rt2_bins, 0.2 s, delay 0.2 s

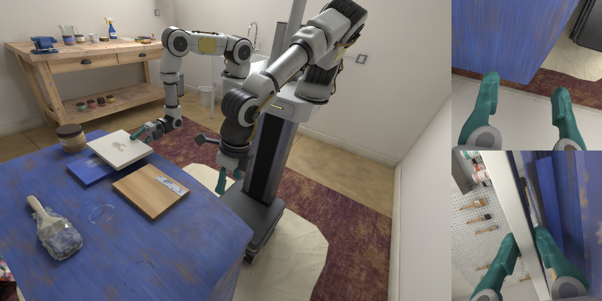R 530 -300 897, 100 0 -9, -9 0 -100, 15. L 563 160 999, 5 0 -100, -100 0 -5, 60. Camera 892 350 1357, -69 -44 -57, -59 80 9

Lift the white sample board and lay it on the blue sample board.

0 128 128 126 128 129 130 255 128 128 128 128 128 128 42
